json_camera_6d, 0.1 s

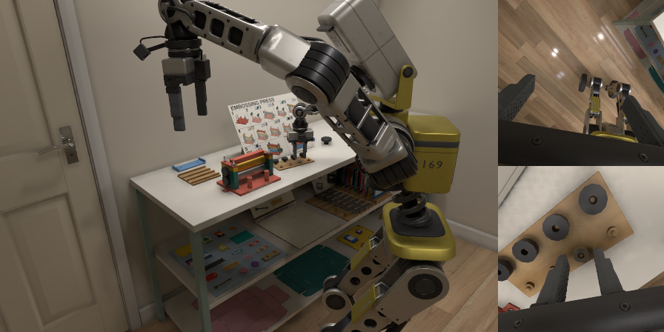R 232 -47 1622, 4 92 38, 100 -7 6, 31. L -119 -102 739, 5 92 38, 25 -38 89, 110. Base. Camera 622, -5 -92 -38
{"right": {"position": [0.232, -0.047, 1.622], "rotation": [-0.087, -0.374, 0.923, 0.995, -0.074, 0.064], "gripper": 0.031}, "left": {"position": [-0.119, -0.102, 0.739], "rotation": [-0.968, -0.053, 0.244, 0.245, -0.379, 0.893], "gripper": 0.110}, "base": [0.000, 0.000, 0.000]}

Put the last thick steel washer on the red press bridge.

{"right": {"position": [0.232, -0.033, 1.625], "rotation": [-0.087, -0.382, 0.920, 0.995, -0.074, 0.064], "gripper": 0.031}, "left": {"position": [-0.119, -0.102, 0.739], "rotation": [-0.968, -0.053, 0.244, 0.245, -0.379, 0.893], "gripper": 0.110}, "base": [0.000, 0.000, 0.000]}
